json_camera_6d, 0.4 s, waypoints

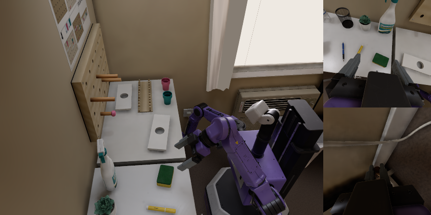R 140 264 2117, -34 5 94, 49 86 12, 18. L 73 191 938, -69 56 45, -6 -67 74, 94. Base. Camera 1723, -2 -74 -67
{"right": {"position": [0.140, 0.264, 2.117], "rotation": [0.807, -0.500, 0.316, 0.487, 0.865, 0.125], "gripper": 0.018}, "left": {"position": [0.073, 0.191, 0.938], "rotation": [-0.717, -0.488, -0.498, -0.062, -0.666, 0.743], "gripper": 0.094}, "base": [0.000, 0.000, 0.000]}

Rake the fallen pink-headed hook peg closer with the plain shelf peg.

{"right": {"position": [0.144, 0.265, 2.118], "rotation": [0.802, -0.515, 0.302, 0.497, 0.856, 0.139], "gripper": 0.000}, "left": {"position": [0.073, 0.191, 0.938], "rotation": [-0.717, -0.488, -0.497, -0.062, -0.666, 0.744], "gripper": 0.094}, "base": [0.000, 0.000, 0.000]}
